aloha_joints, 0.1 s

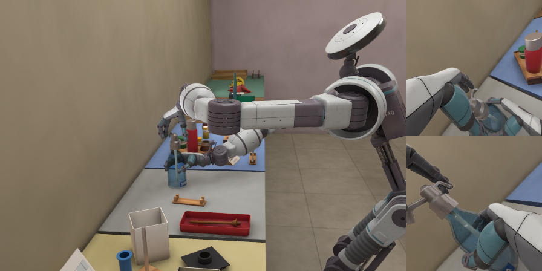R joints 90 15 -96 74 144 23 13, 863 244 99, 20 95 -23, 98 -20 1, 74, tips 26 11 153, 32 105 154, 7 107 155. L joints 117 47 -93 93 64 -64 51, 861 223 263, 0 1 -100, -100 2 0, 110, tips 20 8 153, 30 -123 154, 6 -123 154. Torso joints 469. Base. Camera -212 1682 848, 50 -81 -31, -85 -52 -3
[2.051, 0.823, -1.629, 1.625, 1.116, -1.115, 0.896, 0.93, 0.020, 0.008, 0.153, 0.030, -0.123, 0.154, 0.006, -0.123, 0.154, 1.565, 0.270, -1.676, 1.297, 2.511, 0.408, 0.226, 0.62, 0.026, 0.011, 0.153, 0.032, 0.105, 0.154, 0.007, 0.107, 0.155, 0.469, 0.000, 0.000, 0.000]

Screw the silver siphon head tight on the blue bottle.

[2.050, 0.820, -1.628, 1.618, 1.121, -1.115, 0.889, 0.92, 0.021, 0.007, 0.153, 0.030, -0.123, 0.154, 0.006, -0.123, 0.154, 1.555, 0.267, -1.672, 1.284, 2.504, 0.395, 0.235, 0.50, 0.025, 0.051, 0.147, 0.030, 0.079, 0.152, 0.006, 0.094, 0.153, 0.468, 0.000, 0.000, 0.000]
